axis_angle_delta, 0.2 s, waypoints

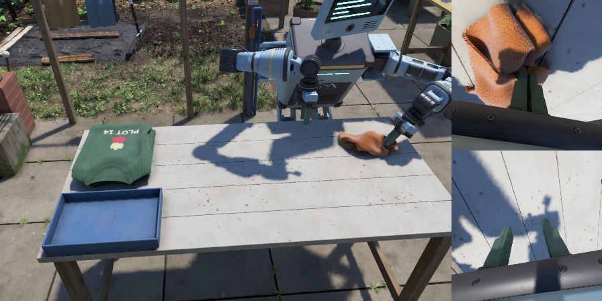R 486 -183 997, 17 -1 -99, 99 -2 17, 44. L 462 194 847, 5 -51 -86, 100 3 4, 3. Base. Camera 1657 -567 1798, -78 5 -63, 7 100 0

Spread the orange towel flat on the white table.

left position: 0.1 -0.1 0.7; rotation: 0.66 -0.75 0.00 1.4; gripper: 0.1
base: 0.0 0.0 0.0
